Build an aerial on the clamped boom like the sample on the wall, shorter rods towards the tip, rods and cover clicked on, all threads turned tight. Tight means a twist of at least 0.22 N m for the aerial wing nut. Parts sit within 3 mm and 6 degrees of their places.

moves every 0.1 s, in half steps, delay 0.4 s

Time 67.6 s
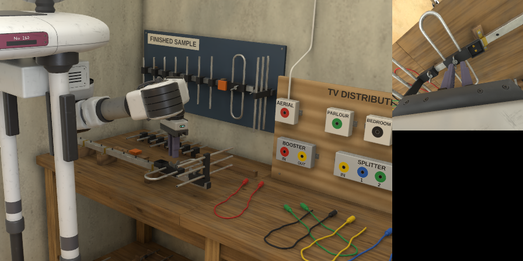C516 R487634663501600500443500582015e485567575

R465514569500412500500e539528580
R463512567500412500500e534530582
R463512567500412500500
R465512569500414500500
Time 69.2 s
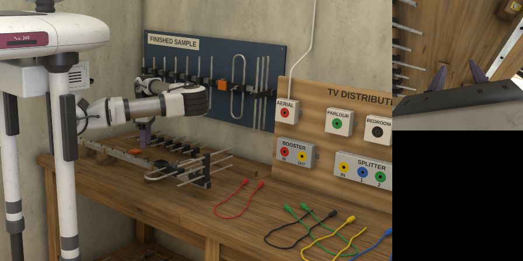C516 R457644721500600500497500400054e500583644

R478520546502442500500
R485526531502460500500
R490530517500478500500
R495520508500490500500
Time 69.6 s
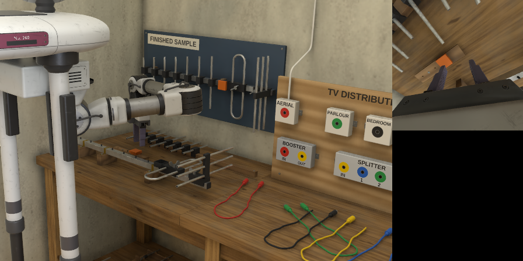C516 R450647735500600499556499417054e495587659

R498508502
hold
hold
R502510500
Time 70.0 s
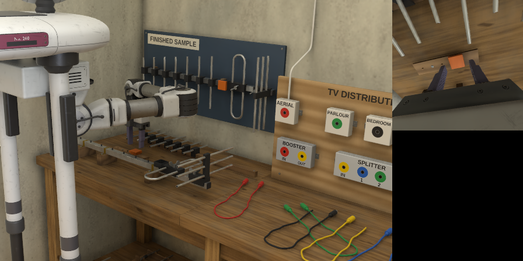C516 R447652741500600499575500434054e493590664

R502518500500502500500
R502522500
R500520500502502500460
R500514500500500500460
